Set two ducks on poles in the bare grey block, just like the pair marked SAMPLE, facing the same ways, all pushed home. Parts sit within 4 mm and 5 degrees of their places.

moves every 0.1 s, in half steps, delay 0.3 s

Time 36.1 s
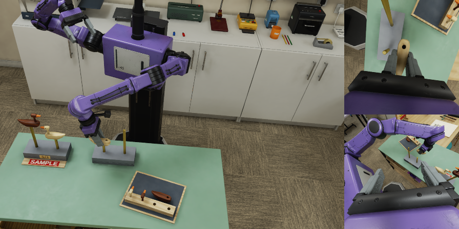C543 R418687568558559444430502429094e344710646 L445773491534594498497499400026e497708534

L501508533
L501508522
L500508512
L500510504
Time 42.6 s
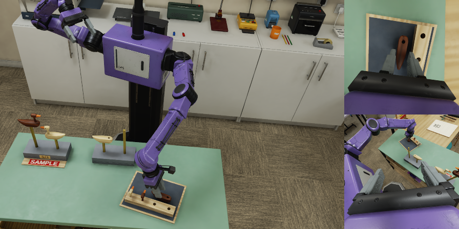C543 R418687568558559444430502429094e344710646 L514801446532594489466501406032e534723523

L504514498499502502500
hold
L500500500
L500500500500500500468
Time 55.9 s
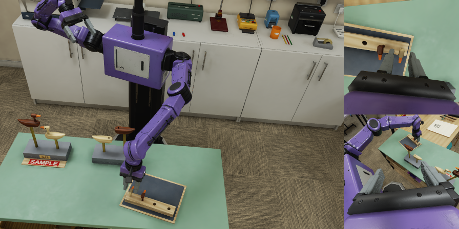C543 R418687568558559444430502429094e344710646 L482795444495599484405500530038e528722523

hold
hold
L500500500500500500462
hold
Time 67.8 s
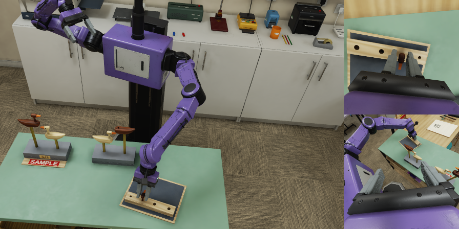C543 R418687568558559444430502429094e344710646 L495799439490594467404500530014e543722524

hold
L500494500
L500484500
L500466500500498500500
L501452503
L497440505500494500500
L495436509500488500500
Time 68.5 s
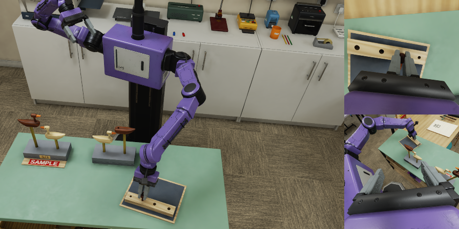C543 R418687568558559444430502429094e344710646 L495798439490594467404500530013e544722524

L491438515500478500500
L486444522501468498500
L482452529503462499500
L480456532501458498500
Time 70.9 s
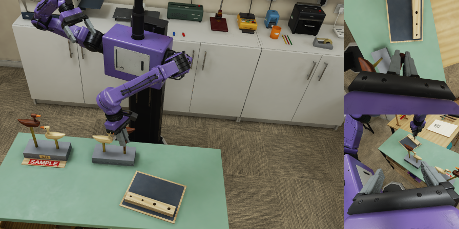C543 R418687568558559444430502429094e344710646 L472752473529594484452500413013e521691534

L472478542502462501500
L475484536502466501500
L482490529500474500500
L488496519500482500500
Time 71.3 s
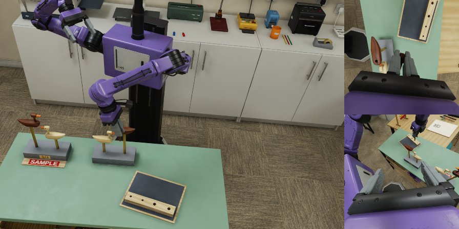C543 R418687568558559444430502429094e344710646 L467747482532594492477500403013e516689537

L494498510
L498500503
hold
hold
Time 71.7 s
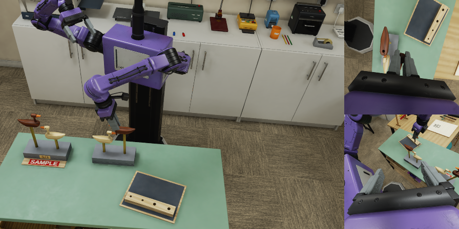C543 R418687568558559444430502429094e344710646 L463744487533595498495500400013e513688538

L501500506
L502502513
L500502526
L503502537503500499500
L503502544503498499500
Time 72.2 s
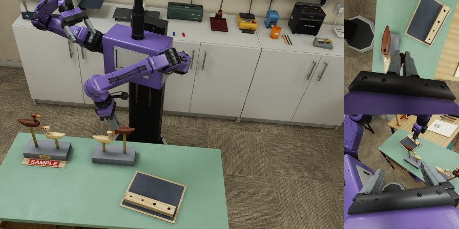C543 R418687568558559444430502429094e344710646 L462744488532595499496500400013e512688538

L504504547
L502506543
L503506537
L501506524
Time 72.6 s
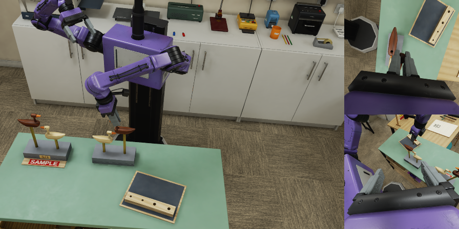C543 R418687568558559444430502429094e344710646 L463745495533595500497501400013e516686538

L502506513
L500508504
L499510502
L500512500
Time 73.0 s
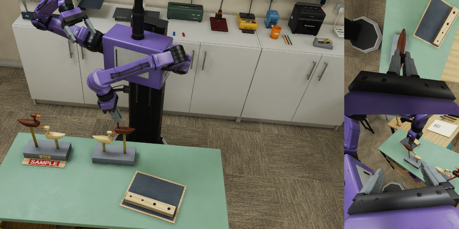C543 R418687568558559444430502429094e344710646 L463746501533594500497501400013e519684539

L500512500
L500514500
L500516500
L500516500
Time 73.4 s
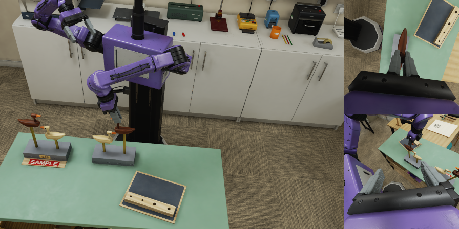C543 R418687568558559444430502429094e344710646 L463748501533594500497501400013e519685538

L500516500
L500512500
L500510500
hold
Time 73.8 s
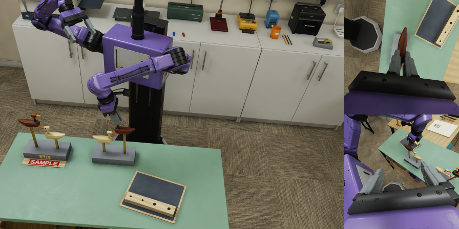C543 R418687568558559444430502429094e344710646 L463751501533594500497501400013e519686538

hold
hold
hold
hold
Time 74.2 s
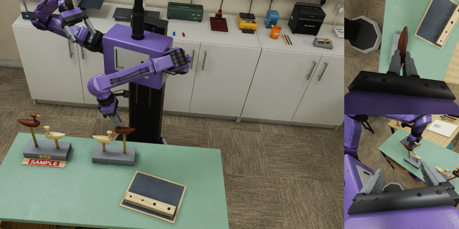C543 R418687568558559444430502429094e344710646 L463752501533594500497501400013e520687537

hold
L500500500500500500525
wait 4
L499494502
L494486501
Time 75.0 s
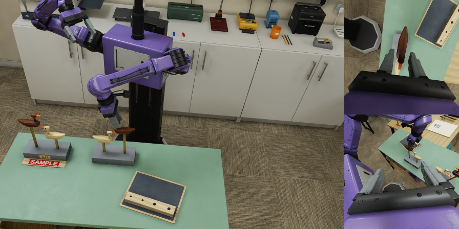C543 R418687568558559444430502429094e344710646 L463752501533594500497501400038e519687537

L492470502
L489456503
L492446509
L498442515
L510444525
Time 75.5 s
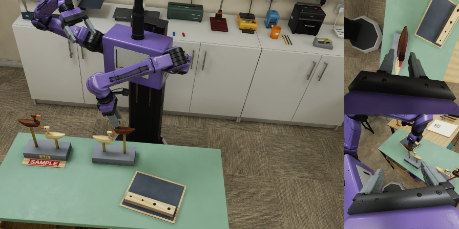C543 R418687568558559444430502429094e344710646 L462749501533594500497501400038e519686538

L521450531
L532460539
L538466542
L536474541
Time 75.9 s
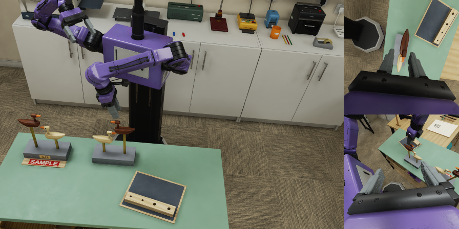C543 R418687568558559444430502429094e344710646 L462739505533595500497501400038e518682541

L532480536
L524486526
L516492517
L508496510
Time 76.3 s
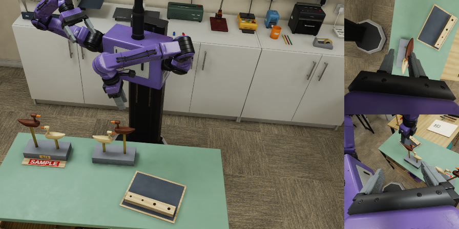C543 R418687568558559444430502429094e344710646 L468733512532595500497501400038e526677545

hold
hold
hold
hold
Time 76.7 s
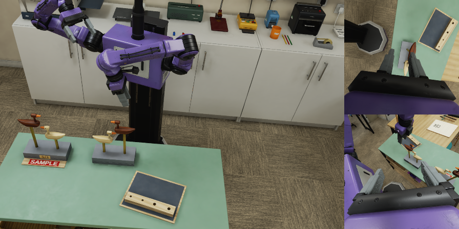C543 R418687568558559444430502429094e344710646 L471732515533595500497501400038e530675546

hold
hold
hold
hold
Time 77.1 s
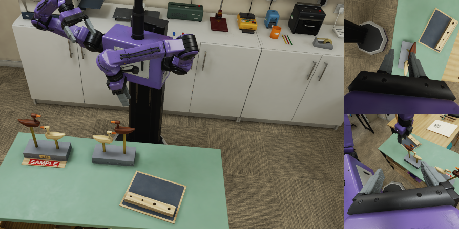C543 R418687568558559444430502429094e344710646 L471732515533594500497501400038e530675546

hold
hold
hold
hold
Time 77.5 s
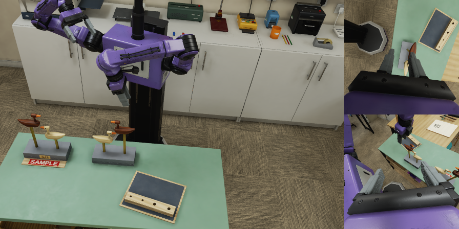C543 R418687568558559444430502429094e344710646 L471732515533594500497501400038e530675546

done
